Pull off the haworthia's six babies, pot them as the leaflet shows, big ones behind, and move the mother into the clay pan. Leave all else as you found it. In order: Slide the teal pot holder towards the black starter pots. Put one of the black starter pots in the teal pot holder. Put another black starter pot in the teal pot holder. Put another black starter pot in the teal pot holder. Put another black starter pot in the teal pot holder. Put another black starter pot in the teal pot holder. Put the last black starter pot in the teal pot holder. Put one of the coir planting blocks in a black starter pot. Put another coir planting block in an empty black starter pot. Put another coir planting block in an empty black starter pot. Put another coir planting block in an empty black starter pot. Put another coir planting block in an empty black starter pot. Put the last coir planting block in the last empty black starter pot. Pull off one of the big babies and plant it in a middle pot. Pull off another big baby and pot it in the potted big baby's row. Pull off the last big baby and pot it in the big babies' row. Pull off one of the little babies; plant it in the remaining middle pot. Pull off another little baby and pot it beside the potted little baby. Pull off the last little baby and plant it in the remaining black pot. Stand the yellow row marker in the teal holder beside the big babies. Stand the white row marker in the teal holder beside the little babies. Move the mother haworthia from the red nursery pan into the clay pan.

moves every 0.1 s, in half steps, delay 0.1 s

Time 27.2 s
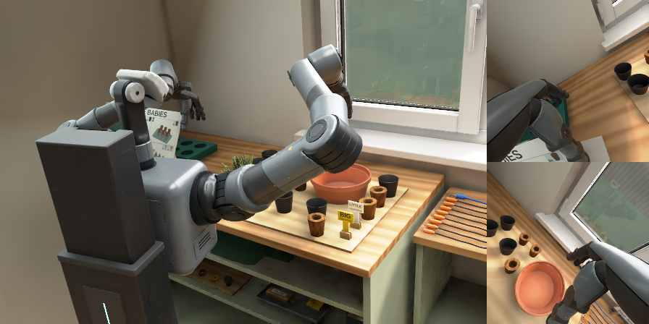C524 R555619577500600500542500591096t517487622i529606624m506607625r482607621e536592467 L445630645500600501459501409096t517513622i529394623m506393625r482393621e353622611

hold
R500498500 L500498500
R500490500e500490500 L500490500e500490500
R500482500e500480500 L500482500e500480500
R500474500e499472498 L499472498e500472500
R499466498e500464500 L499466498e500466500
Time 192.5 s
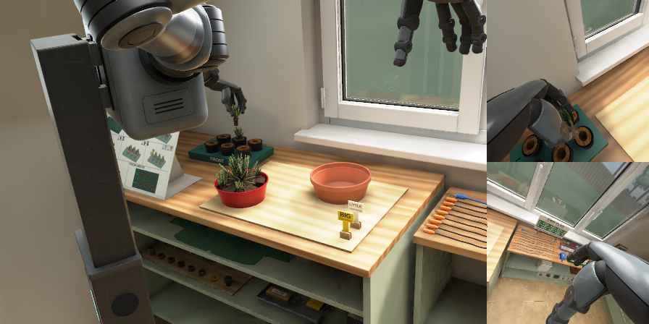C524 R569546436500600500590500544096t517487622i529606623m506607625r482607621e468512388 L482633676518595473428494431018t516472623i525434624m506440625r486458556e399540621

L474500563503464497500
L474504563503464497500
L472506564503464497500
L472510564505464496500
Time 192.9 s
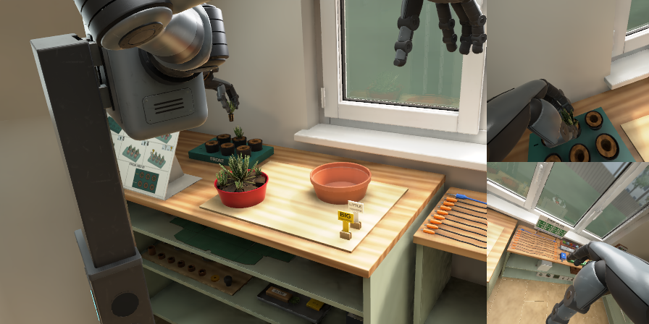C524 R570546436500600500590500544096t517487622i529606623m506607625r482607621e468512388 L477633690526594480449496414018t516472623i525434624m506440625r486458556e400540621

L470520564505464496500
L468534563503464497500
L466550559504466499500t502487497i500503500m500510495
L467560555504468499500
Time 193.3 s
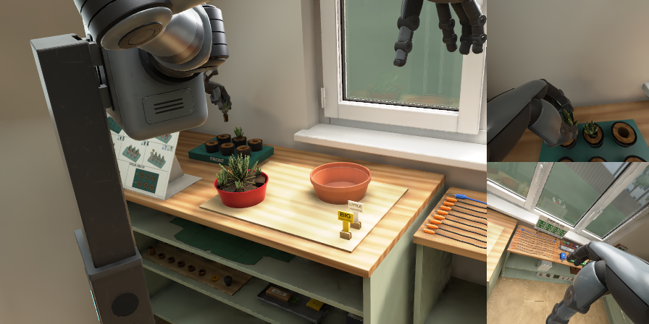C524 R569546435500600500590500544096t517487622i529606623m506607625r482607621e468512388 L470639704532594490474499403018t516472623i525434624m506440625r486458556e402548621

L474558538502474499500
L484546522502482499500
L493524511
L498508501
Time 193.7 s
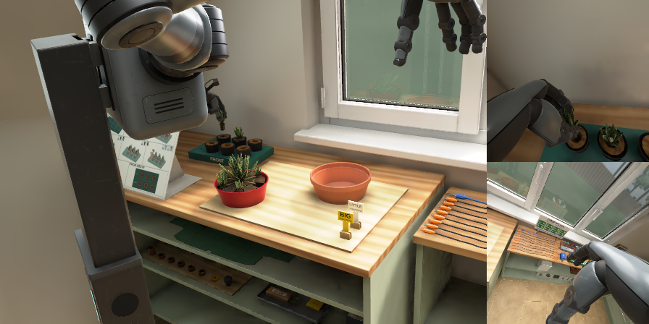C524 R570546436500600500590500544096t517487622i529606623m506607625r482607621e468512388 L465650711534594497491500400019t517472623i525433624m506440625r486458556e406563619

L500500500
hold
hold
L499514498
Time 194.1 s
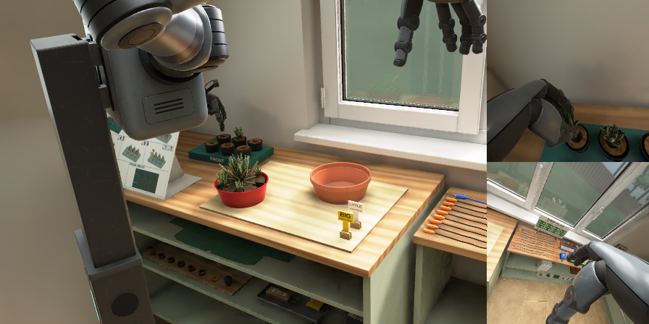C524 R569546435500600500590500544096t517487622i529606623m506607625r482607621e468512388 L465650711534594497491500400019t517472623i525433624m506440625r486458556e407564619

L497526497
L497534497
L497536499
L499538498
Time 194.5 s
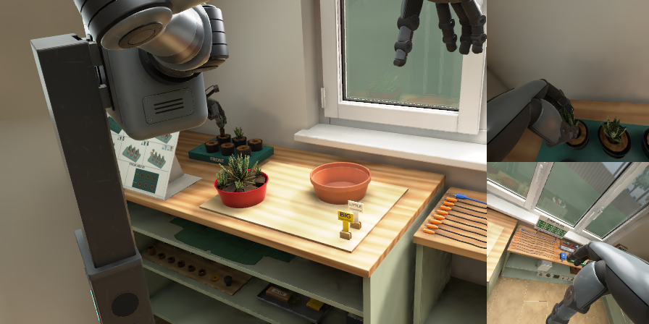C524 R570546436500600500590500544096t517487622i529606623m506607625r482607621e468512388 L465656711534594497491500400019t517472623i525433624m506440625r486458556e409567618

L500534500
L498530501
L501520502
L500510500
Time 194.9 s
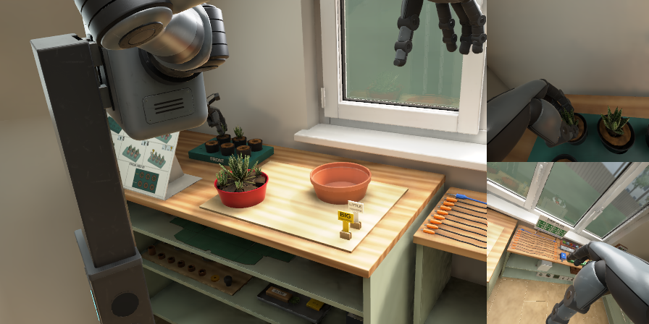C524 R570546436500600500590500544096t517487622i529606623m506607625r482607621e468512388 L465663711534594497491500400018t517472623i525433624m506440625r486458556e416572617

hold
hold
hold
L500506500t500490497m500507497
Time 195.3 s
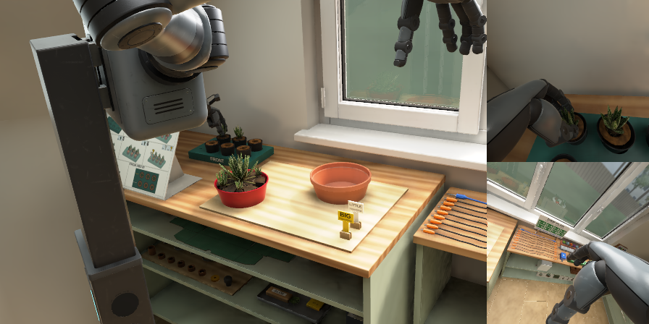C524 R569546435500600500590500544096t517487622i529606623m506607625r482607621e468512388 L465663711534594497491501400018t518472623i525433624m506440624r486458556e416573617

L500508500t500497499i500501500m500502499
Lt500501500i500499500m500499500
Lt500502500i500498500m500498500
Lt500503500i500497500m500497500
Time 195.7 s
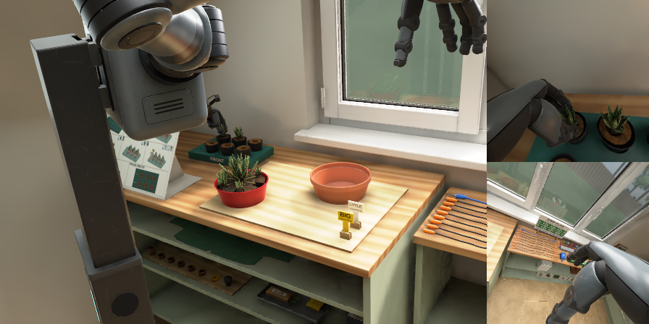C524 R570546435500600500590500544096t517487622i529606623m506607625r482607621e468512388 L465664711534594497491500400018t518472623i525433624m506440624r486458556e416573617

L498496501t500504500i500497500m500496500
L494480500t500506500i501494500m500491501r500501502
L490460501t499511500i501489500m500483500r500501505
L487440500t499513500i501487500m500482500r500501505e451454509
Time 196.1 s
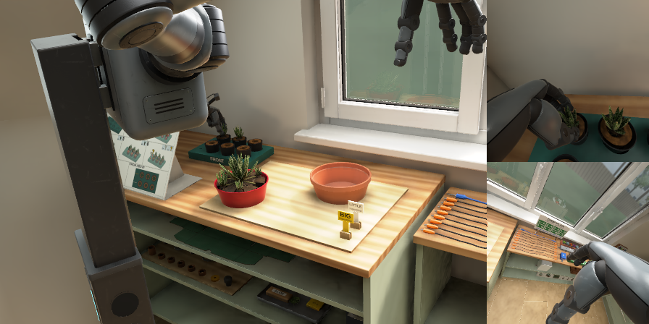C524 R570546436500600500590500544096t517487622i529606623m506607625r482607621e468512388 L464662711534594497491500400030t518477623i526428624m506434624r487458557e414572617

L486430496i501492500r500501506e446442509
L492436482498498501500i500497500r500501505
L503446463498496501500r500501504
L514448439498494501500r500500503
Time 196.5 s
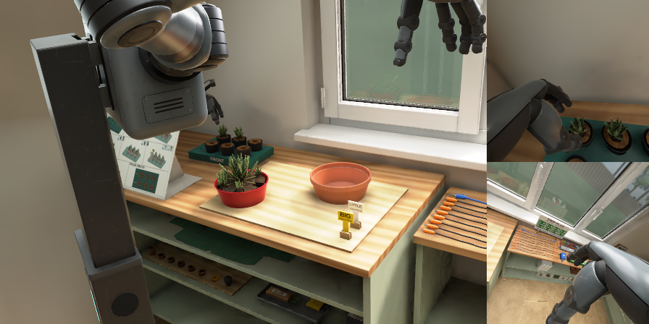C524 R569546436500600500590500544096t517487622i529606623m506607625r482607621e468512388 L462646707533594498493500400054t516489623i527418624m506418624r487460565e399560617

L522446417498492501500
L525450406498490501500
L523456402496490501500
L520468397497490503500
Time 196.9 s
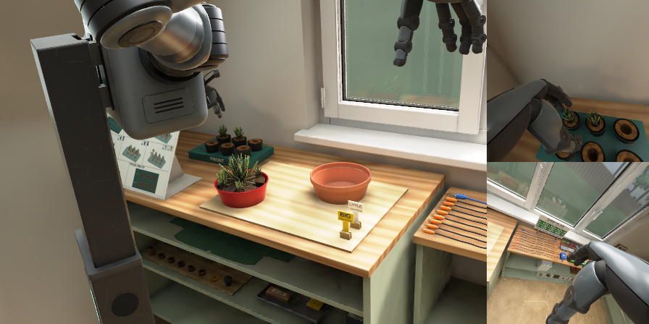C524 R569546436500600500590500544096t517487622i529606623m506607625r482607621e468512388 L466636691533594500499500400054t516489623i527418624m506418624r487460567e389553614

L517480394495490504500e467472483
L512488393494490502500e474482485
L508494393494488502500e473496481
L503500390496486501500e477512480
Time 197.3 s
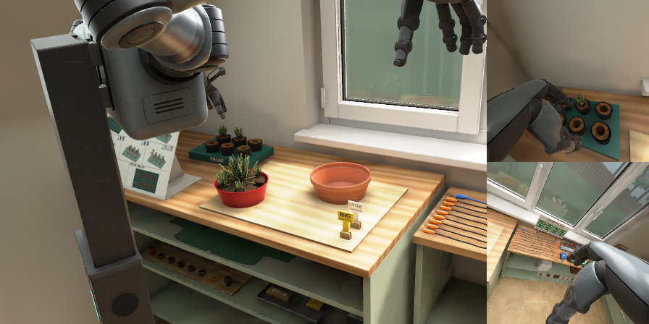C524 R570546436500600500590500544096t517487622i529606623m506607625r482607621e468512388 L470631667531595500508498400054t516489623i527418624m506418624r487460567e382548610

L500506389498486501500e481520481
L498510389498484501500e486528481
L498514389500482500500e490538482
L497516392502482499500e496546482
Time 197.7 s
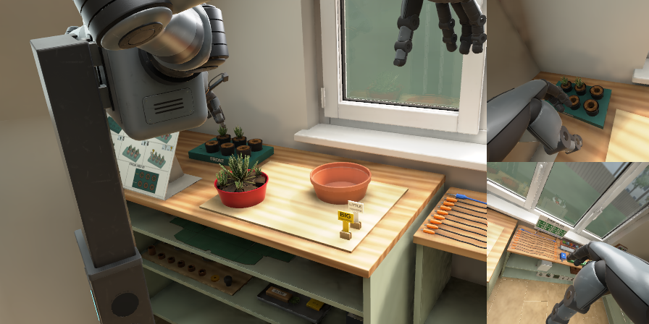C524 R569546435500600500590500544096t517487622i529606623m506607625r482607621e468512388 L470632643531595504520497402054t516489623i527418624m506418624r487460567e377551606

L496518390502482499500e500554481
L496518390500484500500e504560480
L494518391500486500500e500576462
L491520392500488500500e494594428
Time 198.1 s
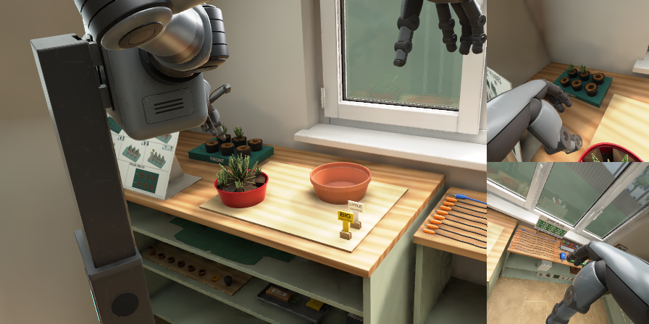C524 R570546436500600500590500544096t517487622i529606623m506607625r482607621e468512388 L469635620531594510533499405054t516489623i527418624m506418624r487460567e377563601

L488524390500488500500e489600401
L484530398500492500500e489578401
L485536406498496501500e489554407
L491540433498498501500e496534434
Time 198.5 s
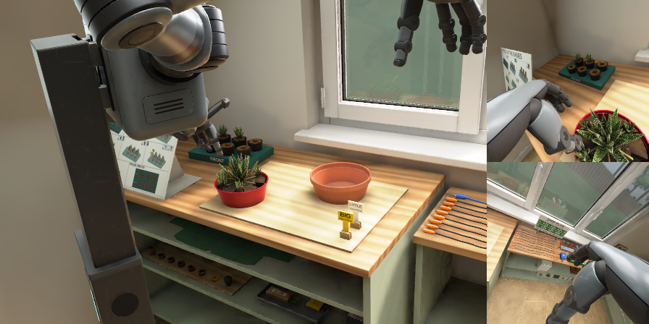C524 R569546435500600500590500544096t517487622i529606623m506607625r482607621e468512388 L466640597531594513540500408054t516489623i527418624m506418624r487460567e374582583

L499538465
L502524487
L501510497
hold
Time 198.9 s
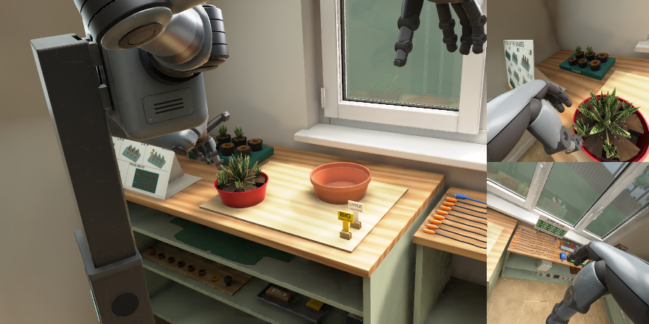C524 R570546436500600500590500544096t517487622i529606623m506607625r482607621e468512388 L466646590530594513541500409054t516489623i527418624m506418624r487460567e375587574

hold
hold
hold
L501512502501496502500t500494500i500505500m500505500
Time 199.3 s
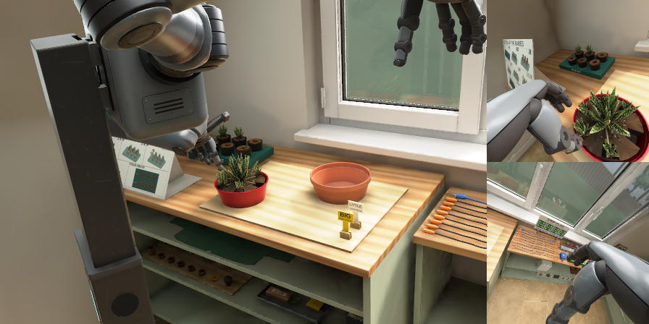C524 R569546435500600500590500544096t517487622i529606623m506607625r482607621e468512388 L466646590530594513540500409054t516489623i527418624m506418624r487460567e375587574

L503528503501492502500
L506538505500490500500i500505500
L508544504500488500500t500496500i500504500m500504500
L510544505502490499500i500504500m500504500
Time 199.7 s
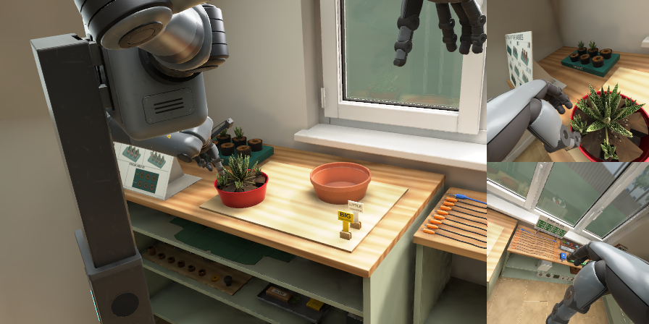C524 R570546436500600500590500544096t517487622i529606623m506607625r482607621e468512388 L466653590529595515546500411044t517484623i526423624m506423624r487460567e377590572

L513542506t500497500i500504500m500504500e521516502
L510534505t500497500i500504500m500504500e515510508
L506524505i500499500m500504500
Lt500497500i500499500m500504500
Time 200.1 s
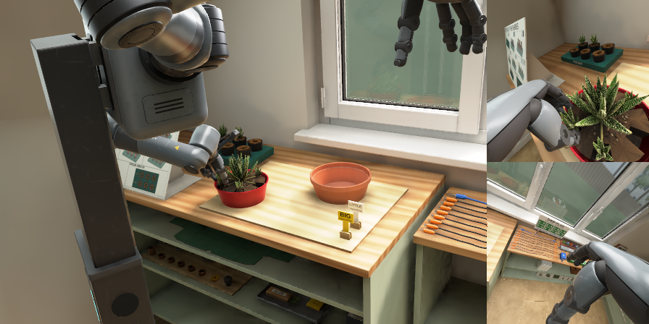C524 R570546436500600500590500544096t517487622i529606623m506607625r482607621e468512388 L469662592529594517549501413035t517480623i526427624m506428624r487460567e382595571

L500502500t500497500m500504500
L500500500m500504500
Lt500497500m500504500
Lm500504500
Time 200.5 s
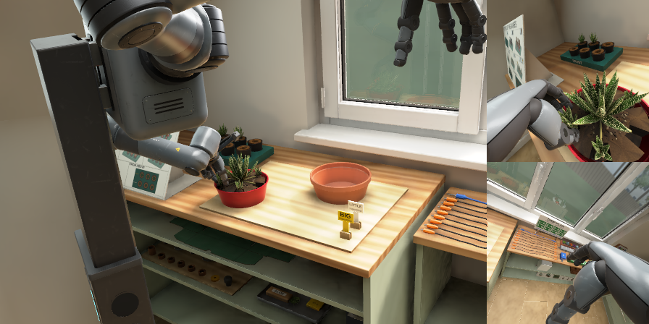C524 R570546435500600500590500544096t517487622i529606623m506607625r482607621e468512388 L469662592529594517549501413032t517477623i526426624m506433624r487460567e382595571

Lt500497500m500504500
Lt500502500m500504500
Lm500504500
Lt501497500i500501500m500501500
Lt501492499i500503500m500502499r500500497
hold
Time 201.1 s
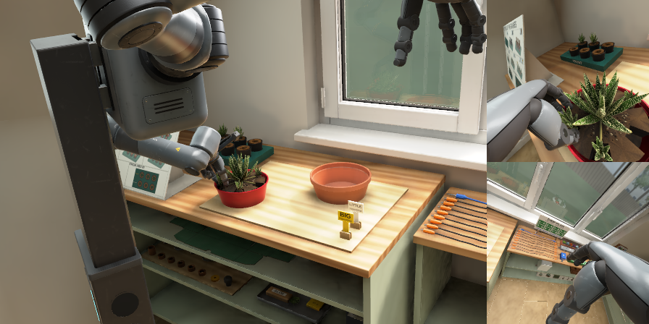C524 R569546436500600500590500544096t517487622i529606623m506607625r482607621e468512388 L469662592529594517549501413030t516478623i526426624m506437625r487460567e382595571

Li500503499m500503498r500500497
Lt501493499i500503499m500504498r500500497
Lt501492499m500505498r500500497
Lt501490498i500503500m500506498r500500497
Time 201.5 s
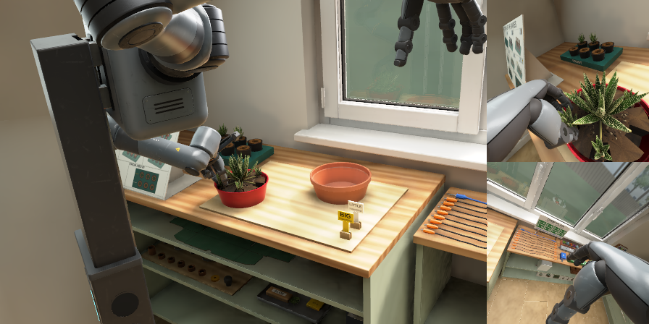C524 R570546435500600500590500544096t517487622i529606623m506607625r482607621e468512388 L469662592529594517549501413025t516475623i526430624m506437624r487459562e382595571

L500498500t502489498i500503500m500507498r500500497
L500488500t502488497i500504499
L501476502t502486497i500505499m500508497r500499497
L499472503
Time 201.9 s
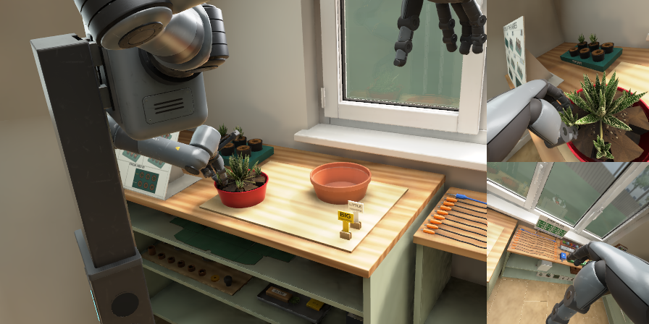C524 R570546436500600500590500544096t517487622i529606623m506607625r482607621e468512388 L469660592529594516549500413021t516472623i526431624m506438624r487459559e382594571

L497470499t502487497i500505499m500509496
L499480498i500506499m500509497r500499499
hold
Lr500499499
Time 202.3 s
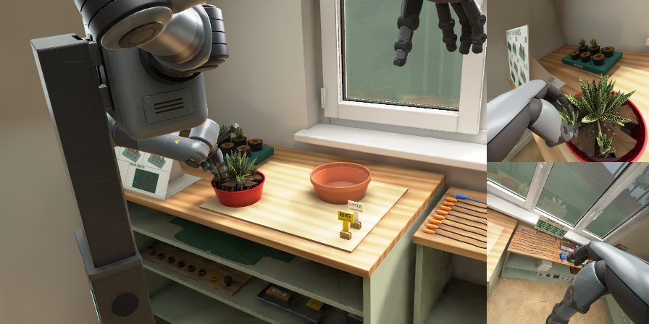C524 R569546436500600500590500544096t517487622i529606623m506607625r482607621e468512388 L469656592529594517549501413017t518470623i525433623m506439624r487458557e381594571

Lt499489497m500510496
hold
L497490499
L495472497
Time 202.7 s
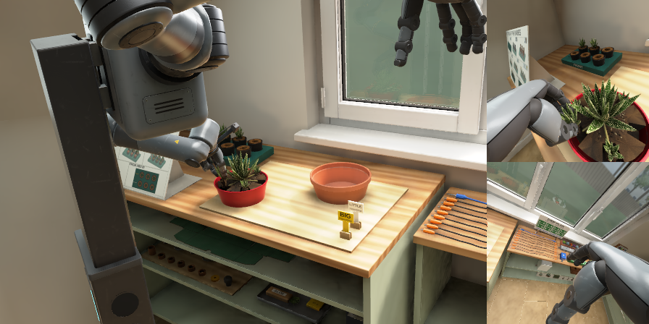C524 R570546436500600500590500544096t517487622i529606623m506607625r482607621e468512388 L469656592529594517549501413015t518469623i525435623m506440624r486457556e381594571

L491454497e487488506
L487442494e480486498
L479444492e473484475
L470460497e464478461
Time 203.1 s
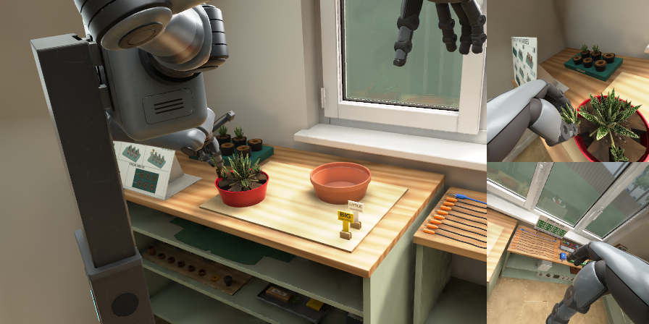C524 R570546436500600500590500544096t517487622i529606623m506607625r482607621e468512388 L466645591529594516549500413015t518469623i525435623m506440624r486457556e378591571

L457480510t498488497i500503500e455466458
L443500526t497493498i500501500m500508497e448448475
L444510541m500507497e453444498
L458512551m500508497e468456510
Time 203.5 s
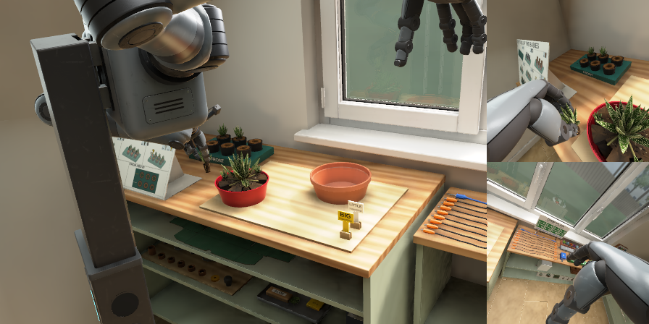C524 R570546435500600500590500544096t517487622i529606623m506607625r482607621e468512388 L456642594529594516549500413016t517469623i525435624m506439625r486457556e368584563

L481504565e488478521
L507492580t499491498m500509496e506498532
L529480590t499492498e523514539
L541474590t499490498m500510496e535526543
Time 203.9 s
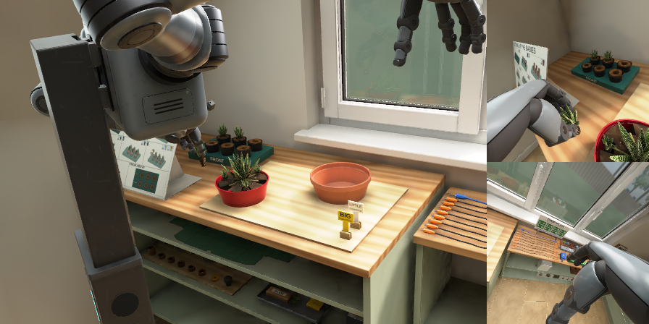C524 R569546436500600500590500544096t517487622i529606623m506607625r482607621e468512388 L454642610529594516549500413016t516470623i525435624m506439625r486457556e365578568

L548472585500496500500t500489497i500502500e547536548
L552468584501490502500t500488496m500511495e562544550
R500498500 L556468583503484503500t500487496i500504499e575548552
L558470582503482503500e584544553
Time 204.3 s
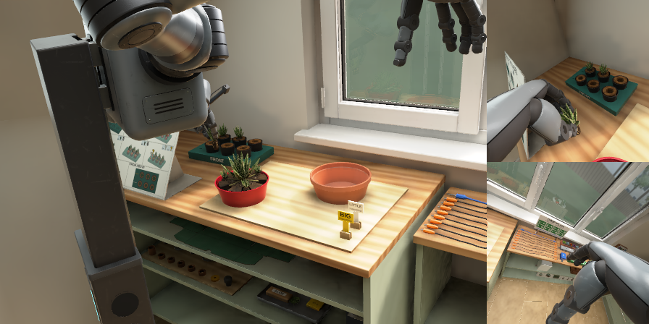C524 R569545436500600500590500544096t517487622i529606623m506607625r482607621e468512388 L464635629527595518553501415015t517469623i525435624m506439625r486457556e375585578

L558474582504480505500t499490497i500502499m500510496e590536553
L558480582504480505500t499488497i500502500e597528553
L556488585502478506500t499490498m500509497e600520550
L555496587501476504500t499488497i500503500m500511496e601512546
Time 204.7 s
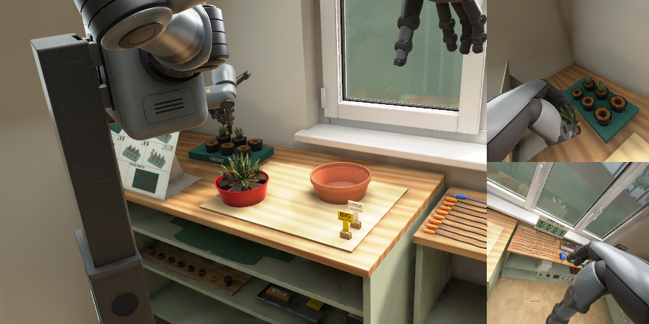C524 R570546436500600500590500544096t517487622i529606623m506607625r482607621e468512388 L477631648521595524566504425015t516469623i525435624m506439625r486457556e395593590

L551506589502476499500t499487496m500512495e596504539
L549520587501474496500i500503499e594500531
L544534585500474494500m500510495
L538548580500474494500
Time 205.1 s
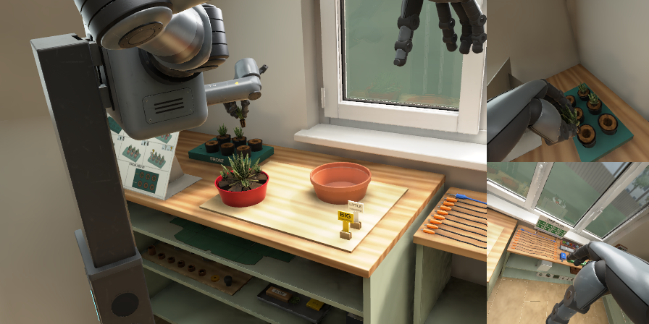C524 R570546436500600500590500544096t517487622i529606623m506607625r482607621e468512388 L488634668516595527579504439015t516469623i525436624m506439625r486457556e417595599

L533556578500476494500
L530558574503480495500
L523552558503486497500
L516544537501490497500
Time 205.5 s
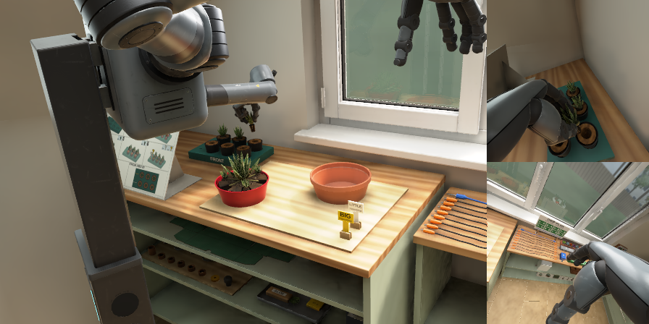C524 R570546436500600500590500544096t517487622i529606623m506607625r482607621e468512388 L496647685514595529589501454015t516469623i525436624m506439625r486457556e443590603

L506528519
L500512506
L498504501502500499500t499490497i500502500m500510496
Lt499493498i500501500m500509497
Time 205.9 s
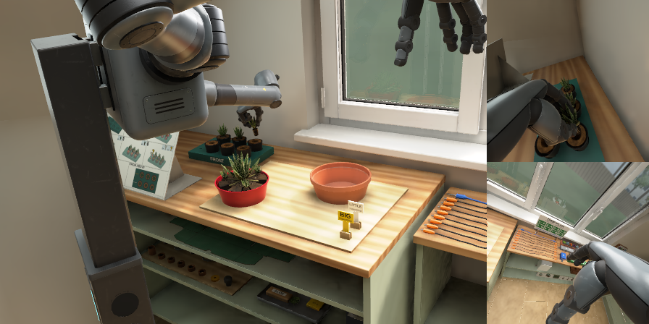C524 R570546436500600500590500544096t517487622i529606623m506607625r482607621e468512388 L497650688514595529590500456015t516469623i525436624m506439625r486457556e448589603

hold
L497506497m500511495
L493514492t499492498
L493522490
